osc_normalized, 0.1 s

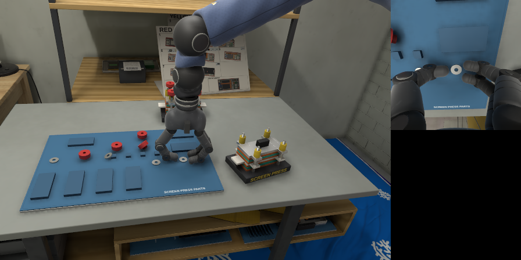R 702 -102 11, 0 0 -100, -50 -86 0, 27, tips 0 -26 159, 15 24 160, -15 24 160. Base. Camera 170 296 522, 66 -54 -52, -60 -80 7

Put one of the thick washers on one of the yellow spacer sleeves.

[-0.006, -0.003, -0.006, 0.000, 0.000, 0.000, 0.72, 0.000, 0.008, 0.001, 0.000, -0.020, 0.000, 0.000, -0.020, 0.000, 0.000, 0.000, 0.000]
